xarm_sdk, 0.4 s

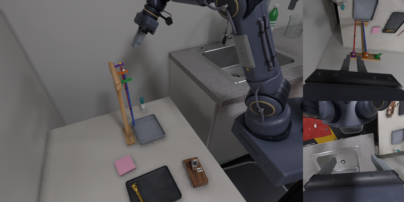R 308 25 538, 0 0 -100, 0 100 0, 110. L 393 579 447, -6 57 -82, -99 -11 0, 20. Camera -294 658 717, 76 -14 -64, -23 -97 -7
right.set_servo_cartesian([308.2, 25.2, 537.9, -179.9, 0.0, -179.9])
right.set_gripper_position(850)
left.set_servo_cartesian([393.2, 578.6, 447.1, -180.0, 35.1, -83.9])
left.set_gripper_position(157)

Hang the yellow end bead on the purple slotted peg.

right.set_servo_cartesian([308.4, 25.5, 537.8, -180.0, 0.0, -180.0])
left.set_servo_cartesian([394.5, 569.3, 454.5, -180.0, 35.0, -83.9])
